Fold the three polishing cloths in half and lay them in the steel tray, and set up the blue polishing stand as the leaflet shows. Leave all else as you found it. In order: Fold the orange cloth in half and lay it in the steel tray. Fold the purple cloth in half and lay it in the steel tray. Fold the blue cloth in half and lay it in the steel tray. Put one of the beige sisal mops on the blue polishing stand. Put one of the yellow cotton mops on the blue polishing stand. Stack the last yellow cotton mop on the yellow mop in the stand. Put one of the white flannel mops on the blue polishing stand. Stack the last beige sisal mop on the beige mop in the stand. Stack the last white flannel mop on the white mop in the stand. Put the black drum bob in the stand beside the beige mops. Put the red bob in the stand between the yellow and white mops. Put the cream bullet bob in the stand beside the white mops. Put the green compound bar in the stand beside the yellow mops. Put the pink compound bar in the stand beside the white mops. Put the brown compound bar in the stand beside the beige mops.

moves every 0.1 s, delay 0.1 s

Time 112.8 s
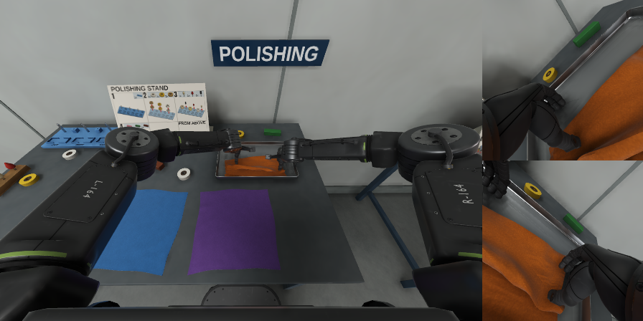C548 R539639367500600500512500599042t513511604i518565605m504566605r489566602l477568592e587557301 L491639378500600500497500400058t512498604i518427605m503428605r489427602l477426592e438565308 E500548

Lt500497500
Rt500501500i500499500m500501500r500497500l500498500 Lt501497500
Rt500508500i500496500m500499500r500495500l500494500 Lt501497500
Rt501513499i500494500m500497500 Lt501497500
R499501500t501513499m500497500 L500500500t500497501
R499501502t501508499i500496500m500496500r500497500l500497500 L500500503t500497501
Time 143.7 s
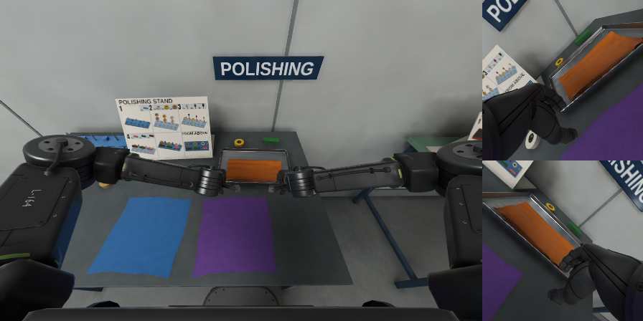C548 R535637333500600501501499600043t513512605i517567605m504567605r489567602l476570592e600558292 L478637333500600501499501400042t513488605i518433605m503433605r489433602l477432592e408563299 E500548

R480512461500498500500 L482512457500497500500
R480512461500497500500 L482512457
R480512460501497500500 L482513456500498500500e488511489
R481513460501497500500e482520509 L484513456501498500500e503493503
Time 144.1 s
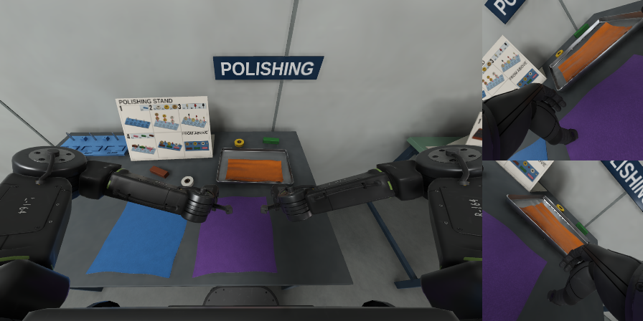C548 R528642320500600502498498600044t513511605i517568605m504567605r489568602l476570592e596564294 L472642319501600502502502400043t513489605i518433605m503433605r489432602l477430592e402567295 E500548

R481514461e468505520 L485515457e526473521
R485518466500498500500e454490529 L487518464500498501500e541468529
R490521474e446482531 L488521473e539480524
R495521482e454487523 L491520482498499501500e525497512
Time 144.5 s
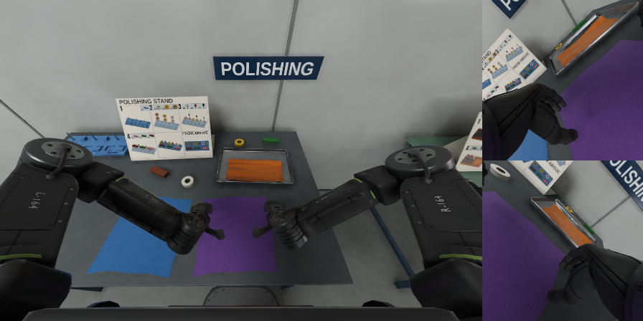C548 R522647307500600503495497600044t513511605i517568605m504567605r489568602l476570592e587567301 L467647304501600503504503400043t513489605i518433605m503433605r489432602l477430592e407563299 E500548

R498518488e468496513 L495518488e510508504
R499513493e484501506 L498513493
R500509496e491504502 L500509496
R501506498 L501506498
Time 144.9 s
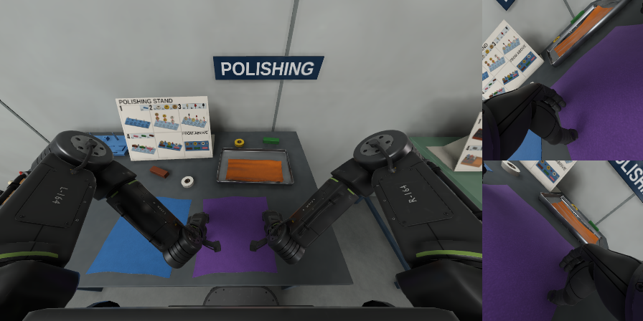C548 R521654302500600503495497600044t513511605i517568605m504567605r489568602l476570592e574565306 L465654299501600501505501400043t513489605i518433605m503433605r489432602l477430592e413564301 E500548

R501505499 L501505499
hold
L500502499
hold
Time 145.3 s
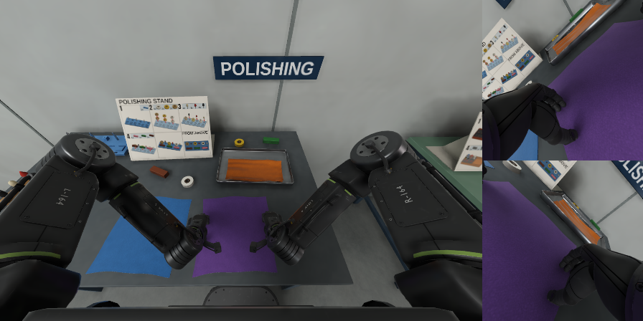C548 R520655302500600502494498600044t513511604i517568605m504567605r489568602l476570592e573565306 L465655299500600501505501400043t513489605i518433605m503433605r489432602l477430592e413565302 E500548

Lt500501500
hold
Rt500503500i500497500m500497500r500497500l500498500 Lt500496500i500502500m500502500r500503500l500503500
Rt500508500i500492500m500491500r500491500l500492500 Lt500490500i500508500m500508500r500508500l500508500
Rt500506500i500493500m500494500r500494500l500494500 Lt500494500i500507500m500507500r500506500l500505500
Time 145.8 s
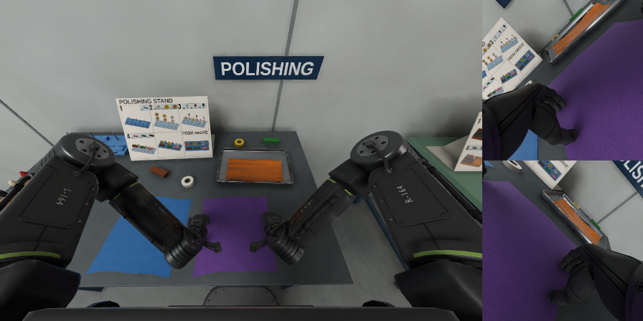C548 R520655302500600502494498600042t513511604i517566605m504566605r489566602l476569592e573565307 L465655299500600501505501400042t513488604i518434605m503433605r489433602l477432592e413565302 E500548

Rt500507500i500498500m500499500r500495500l501495500 Lt500494499i500501500m500501500r500504500l500504500
Rt501513498i500497499m500499499r500497500l501496500 Lt501488498i500502499m500501499r500504500l500503500
Rt501514498r500497500 Lt501487498i500503500m500501500
Ll500502500
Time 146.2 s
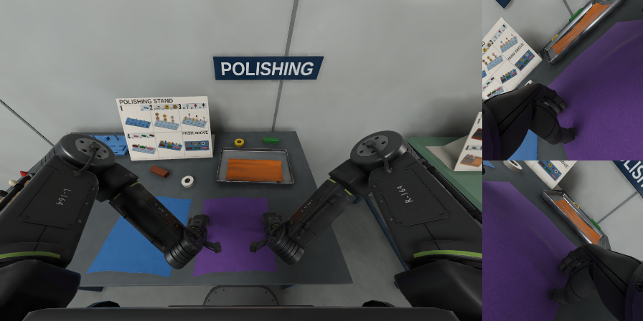C548 R520655302500600502494498600033t513515604i517560605m504562605r489559602l477561592e573565307 L465655299501600501505501400034t513485604i518439605m503437605r489440602l476438592e413565302 E500548

Rt501511498i500497500m500498500r500498500l500498500 Lt501489499m500502500l500502500
Rt501510498m500498500r500498500l500498500 Lt500492499i500503500m500503500r500502500l500503500
Rm500497500r500498500l500497500 Lt500494499i500503499m500503500r500503500l500504500
Rt500507499i500498500r500497500 Lt500495499i500503499m500504500r500504500
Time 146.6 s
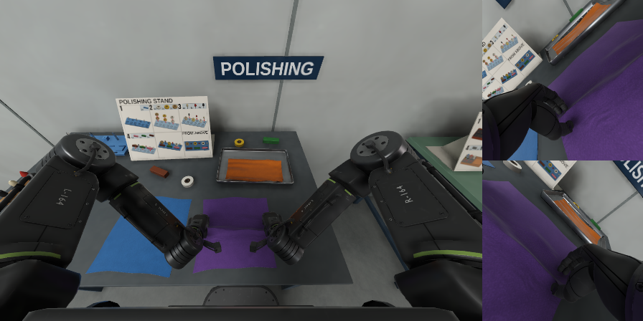C548 R520655302500600502494498600022t513523603i517557604m504559605r489557602l477559592e573565307 L464655299500600501505501400020t513474603i518443605m503440605r489443602l476441592e413565302 E500548

Ri500498500m500497500l500498500 Li500503499l501503500
Rt500504500i500498500r500498500l500498500 Lt500498500i500502500r500502500
Rt500504500i500497500m500497500r500498500l500497500 Li500502500m500503500r500502500
Rr500498500 Lt500498500m500504500l500501500
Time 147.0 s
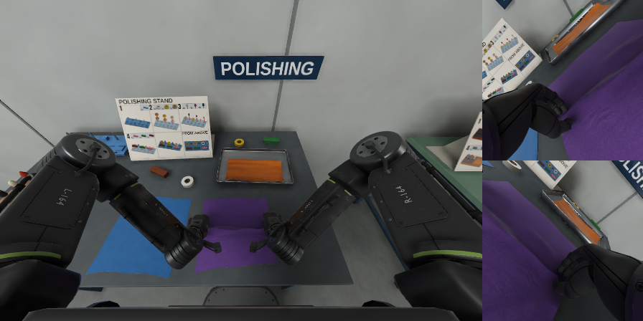C548 R520655302500600502494498600015t514529603i517555604m504558605r489554602l477556592e573566306 L465655299500600502505502400013t513470602i518446604m503441605r489446602l477445592e414565302 E500548

Rt499503500i500497500m500496500r500497500l500498500 Li500502500r500502500l500502500
Rt499503499m500495499r500497500l500498500 Lt500498500m500505500
Rt499500500m500496500l500497500 Lt499509502i500497501m500503500r500496500l500497500
Rt500498501r500498500 L500501498t499509502m500504500r500496500
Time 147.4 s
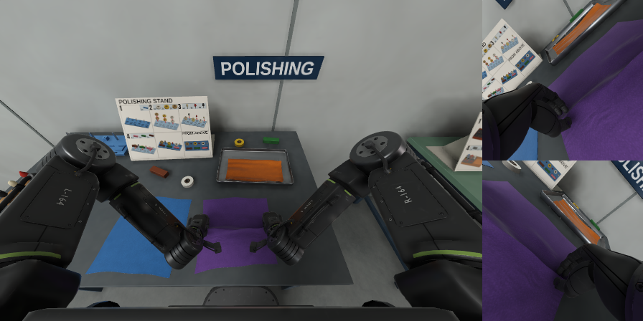C548 R520655302500600503494497600008t513533602i517551604m504556605r489551602l477553592e573566306 L465655299500600502505502400011t514468602i518448604m503442605r489448602l477446592e414565301 E500548

Rt500496501i500501500
Rt500496501l500499500 Lt500505501m501505500
Rr500499500 Lm501505500
Rt500497501i500501501 Lt500505501m501505500
Lm500506500
Rt500499501 Lt499500501i500501501m500503500r500503500l500503500
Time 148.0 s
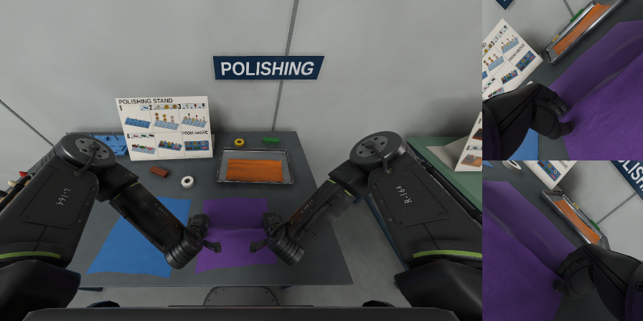C548 R521655302500600503494497600013t513529603i517553605m504555605r489549602l477551592e573566306 L464655299500600502505502400020t513476604i518444605m504442606r489444602l477443592e414565301 E500548

Rt500504499i500497499m500496499 Lt500496500i500504500m500501499r500505500l500505500
Rt500507498i500496499m500495499r500499500l500499500 Lt500495500i500505500r500505500l500505500
Ri500496499 Lt500494500i500506500r500506500l500505500
Ri500497499 Li500505500r500506500l500505500
